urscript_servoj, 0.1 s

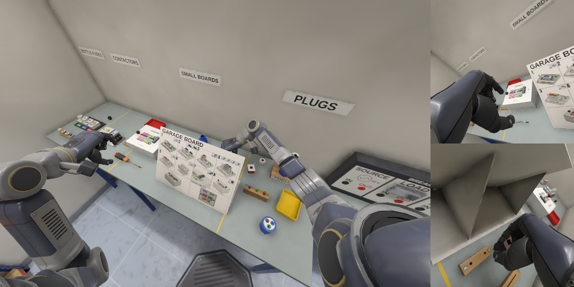R joints 29 52 -55 52 78 -79 -79, 560 -144 94, 0 4 -100, 7 100 4, 8, tips 15 31 124, 16 63 125, 7 45 63, -10 41 57, -22 41 51. L joints 51 31 -24 126 39 -94 -6, 467 284 346, 38 -6 -92, -91 14 -39, 32, tips 15 -15 125, 15 -78 126, 7 -44 74, -10 -40 66, -22 -39 59. Torso joints 685. Base. Camera 112 -12 725, 66 -10 -74, -15 -99 0
servoj([0.5141, 0.9009, -0.9636, 0.9138, 1.3673, -1.3816, -1.3793]) # right
rq_move(235) # right
set_thumb([0.015, 0.031, 0.124]) # right
set_index([0.016, 0.063, 0.125]) # right
set_middle([0.007, 0.045, 0.063]) # right
set_ring([-0.010, 0.041, 0.057]) # right
set_little([-0.022, 0.041, 0.051]) # right
servoj([0.8818, 0.5446, -0.4111, 2.2076, 0.6857, -1.6362, -0.1125]) # left
rq_move(171) # left
set_thumb([0.015, -0.015, 0.125]) # left
set_index([0.015, -0.078, 0.126]) # left
set_middle([0.007, -0.044, 0.074]) # left
set_ring([-0.010, -0.040, 0.066]) # left
set_little([-0.022, -0.039, 0.059]) # left
set_torso([0.685])
set_base([0.000, 0.000, 0.0000])

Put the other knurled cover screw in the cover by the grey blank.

servoj([0.5465, 0.9572, -0.9580, 1.0326, 1.3818, -1.4470, -1.2276]) # right
rq_move(255) # right
set_thumb([0.016, 0.043, 0.120]) # right
set_index([0.017, 0.051, 0.121]) # right
set_middle([0.007, 0.045, 0.062]) # right
set_ring([-0.010, 0.043, 0.056]) # right
set_little([-0.021, 0.042, 0.050]) # right
servoj([0.8815, 0.5468, -0.4105, 2.2077, 0.6865, -1.6377, -0.1111]) # left
rq_move(172) # left
set_thumb([0.015, -0.015, 0.124]) # left
set_little([-0.021, -0.039, 0.059]) # left
set_base([0.000, 0.000, 0.0001])
